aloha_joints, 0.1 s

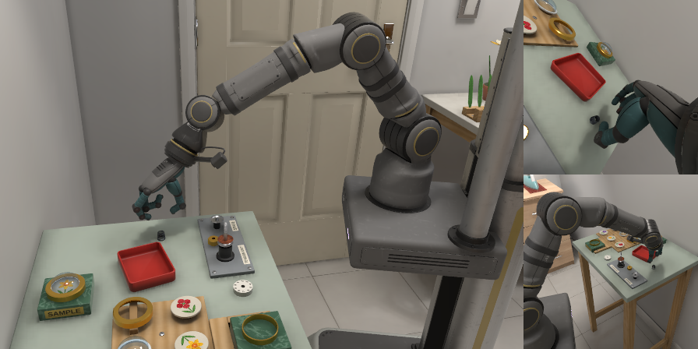R joints -30 32 -12 91 39 27 -44, 554 231 871, -2 3 -100, 81 58 0, 24, tips 13 14 90, 13 63 92, 5 36 60. Torso joints 468. Base. Camera 314 1001 1368, 6 -89 -45, -100 -8 4
[-0.517, 0.559, -0.215, 1.581, 0.679, 0.472, -0.766, 0.29, 0.013, 0.014, 0.090, 0.013, 0.063, 0.092, 0.005, 0.036, 0.060, 0.468, 0.000, 0.000, 0.000]

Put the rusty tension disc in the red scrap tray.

[-0.552, 0.391, -0.196, 1.678, 0.627, 0.560, -0.805, 0.29, 0.014, 0.014, 0.091, 0.013, 0.064, 0.092, 0.005, 0.037, 0.061, 0.468, 0.000, 0.000, 0.000]
